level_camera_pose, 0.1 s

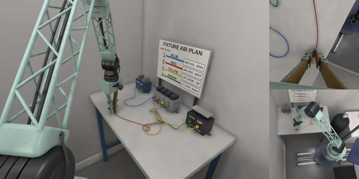R -152 620 853, -3 100 3, -67 0 -74, 12. Camera 1485, 0 48 88, 100 0 0
R462655463497600503433500426012

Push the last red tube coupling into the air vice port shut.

R462654463497600503433500426007
